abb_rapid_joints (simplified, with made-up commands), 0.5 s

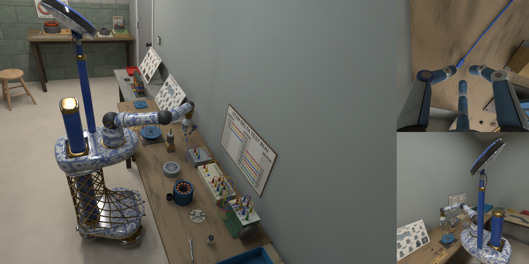R joints 31 77 73 78 -74 77 -124, 619 53 79, 1 0 -100, -98 21 -1, 29, tips 0 -23 147, 20 11 146, -20 11 147. Torso joints 587. Base. Camera -87 -1426 1302, 39 71 -59, 91 -40 11
MoveAbsJ [30.9,77.0,73.5,78.0,-73.9,76.5,-124.4], v10, fine, tool0;
g_MoveTo 29.4;
Set_thumb [0.0,-22.6,146.8];
Set_index [19.6,11.5,146.3];
Set_middle [-19.8,11.5,146.6];
Set_torso [587.0];
Set_base [0.0,0.0,0.0];

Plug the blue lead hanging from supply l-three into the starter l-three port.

MoveAbsJ [29.7,81.9,70.2,76.9,-77.5,72.3,-124.7], v150, fine, tool0;
g_MoveTo 29.7;
Set_thumb [0.0,-22.8,147.2];
Set_index [19.6,11.5,146.2];
Set_middle [-20.1,11.6,146.7];
Set_base [0.1,0.0,0.0];
